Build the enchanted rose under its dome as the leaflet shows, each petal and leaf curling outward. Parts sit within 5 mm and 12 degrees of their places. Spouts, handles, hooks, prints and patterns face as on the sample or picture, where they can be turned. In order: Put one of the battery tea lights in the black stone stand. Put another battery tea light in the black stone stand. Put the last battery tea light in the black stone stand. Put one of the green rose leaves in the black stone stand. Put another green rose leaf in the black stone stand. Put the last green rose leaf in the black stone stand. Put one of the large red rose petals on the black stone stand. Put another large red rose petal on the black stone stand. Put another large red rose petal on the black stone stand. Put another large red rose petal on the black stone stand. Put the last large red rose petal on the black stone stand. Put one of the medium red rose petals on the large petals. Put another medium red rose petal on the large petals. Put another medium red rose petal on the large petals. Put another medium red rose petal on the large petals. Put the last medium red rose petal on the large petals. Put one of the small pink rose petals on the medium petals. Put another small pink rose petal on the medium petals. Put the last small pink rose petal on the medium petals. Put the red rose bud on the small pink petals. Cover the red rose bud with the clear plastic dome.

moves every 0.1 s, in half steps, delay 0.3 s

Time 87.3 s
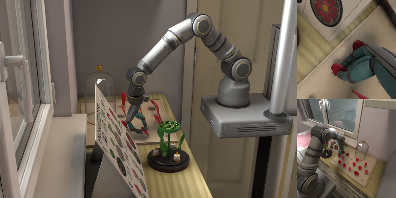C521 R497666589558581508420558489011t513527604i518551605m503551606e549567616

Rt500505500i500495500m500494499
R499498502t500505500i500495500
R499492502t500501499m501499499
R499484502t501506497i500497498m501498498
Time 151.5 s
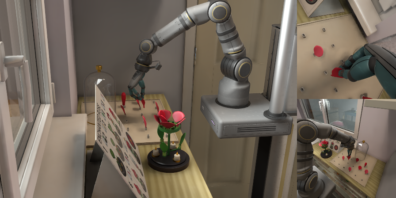C521 R495645621529595514415532458000t512532604i518541605m503544605e568554622

R542432360499436502500
R544434361497436501500
R548432361497436501500
R549434364497436501500
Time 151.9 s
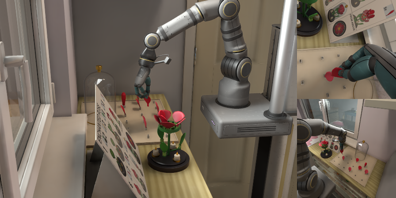C521 R501633596519595525439531427000t512532604i518541605m503544605e576551622

R553434364497436501500
R555434366497438501500
R559434368497438501500e495510458
R562438370498438499500
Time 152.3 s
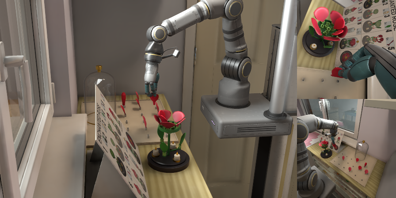C521 R508623576510595529464530412000t513532604i518541605m503544605e578551620

R566460372498438499500
R562488378497442498500
R545536411497456498500
R527572449498474499500
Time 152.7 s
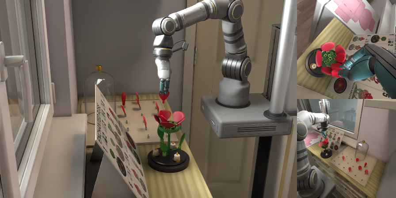C521 R518612552498596530501530405000t513532604i518541605m503544605e576553612

R511582481
R502568497
R499542502
hold
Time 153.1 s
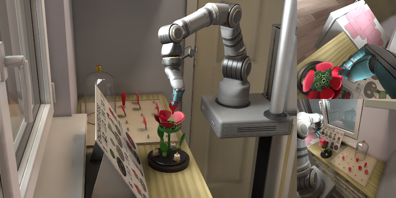C521 R524618540493596528520529406000t513532604i518541605m503544605e574556606

hold
hold
hold
R496502502497498501500
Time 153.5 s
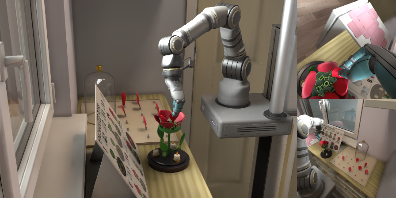C521 R524626540493596528520529406000t513532604i518541605m503544605e573557605

R496506502496498500500
R495510504495498497500
R497510505495498497500
R497512505
R498514503
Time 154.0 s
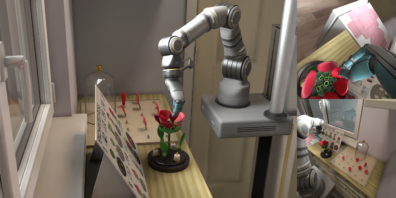C521 R524626540493596527521528406000t513532604i518541605m503544605e573557605

R498516503
R498518503
R498520503
R498522503
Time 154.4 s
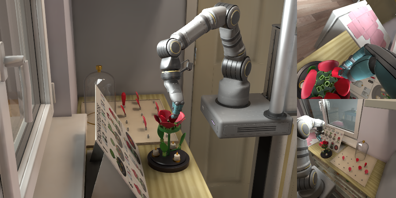C521 R524628540494597525522526406000t513532604i518542605m503544605e572557605

hold
R497512505
hold
hold
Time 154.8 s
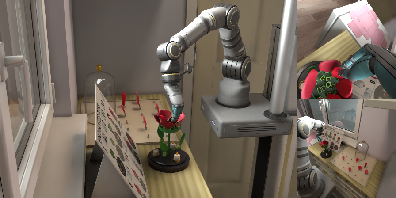C521 R524631540494597525522525406000t513532604i518542605m503544605e572557605

R498504503t502509497i499497499m500498499
R499502502t501503499i500499500m500499500
R499500502t500499500i500501500m500501500
R499500502t500499500m500501500
R499500502t500498500i500502501m500502500
R500496500t500498500i500504501m500503500
